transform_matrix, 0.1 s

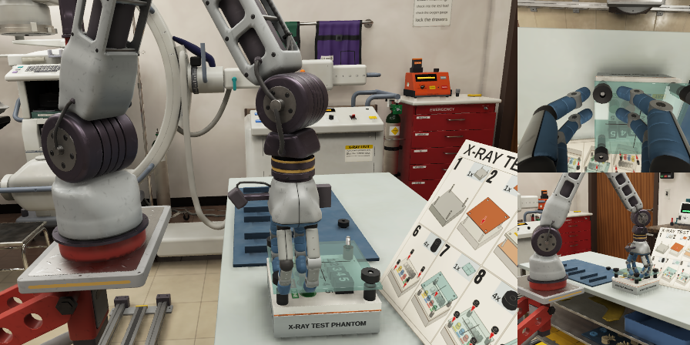R 617 -223 99, 0 0 -100, -3 100 0, 37, tips 18 -27 147, 18 27 147, -18 26 147, -18 -26 147. Base. Camera 540 -774 405, 5 96 -26, 100 -6 -3
matrix: -0.999 -0.033 0.000 0.617 -0.033 0.999 0.003 -0.223 0.000 0.003 -1.000 0.099; gripper: 0.037; thumb: 0.018 -0.027 0.147; index: 0.018 0.027 0.147; middle: -0.018 0.026 0.147; ring: -0.018 -0.026 0.147
base: 0.000 0.000 0.000

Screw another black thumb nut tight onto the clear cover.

matrix: -0.835 -0.550 0.005 0.614 -0.550 0.835 -0.003 -0.214 -0.003 -0.005 -1.000 0.099; gripper: 0.027; thumb: 0.018 -0.020 0.147; index: 0.018 0.021 0.147; middle: -0.018 0.020 0.147; ring: -0.018 -0.020 0.147
